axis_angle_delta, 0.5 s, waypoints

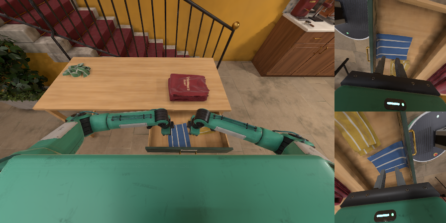R 416 -153 910, 8 10 -99, -98 17 -6, 28. L 415 -15 915, 7 -21 -97, 100 0 7, 28. Base. Head 0 57. Camera 125 -1 1607, 54 0 -84, 0 -100 0

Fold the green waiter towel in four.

right position: 5.2 1.6 4.2; rotation: 0.04 -0.03 -1.00 19.0; gripper: 3.6
left position: 5.7 3.7 4.2; rotation: 0.96 -0.27 -0.02 1.6; gripper: 3.2
base: 0.0 0.0 0.0
head: 0.0 -0.1
